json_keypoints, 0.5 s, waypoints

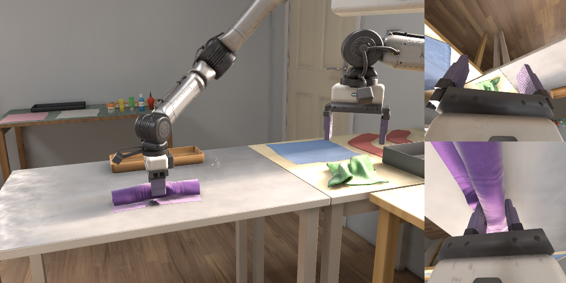R 371 -552 32, -5 -3 -100, -73 -68 5, 36. L 377 -46 226, 0 0 -100, 0 -100 0, 94. Base. Camera 1174 11 409, -87 -42 -25, -43 90 -2
{"right": {"points": [376.7, -548.1, 152.0, 391.7, -532.5, 30.7, 350.4, -570.6, 33.7]}, "left": {"points": [377.3, -46.1, 346.3, 377.4, -103.1, 226.4, 377.4, 10.9, 226.3]}, "base": [0.0, 0.0, 0.000]}

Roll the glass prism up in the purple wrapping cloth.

{"right": {"points": [417.2, -508.3, 132.2, 389.2, -533.5, 15.5, 356.9, -562.9, 40.4]}, "left": {"points": [377.0, -45.2, 346.3, 377.0, -102.2, 226.3, 377.0, 11.8, 226.3]}, "base": [-0.1, -0.1, 0.000]}
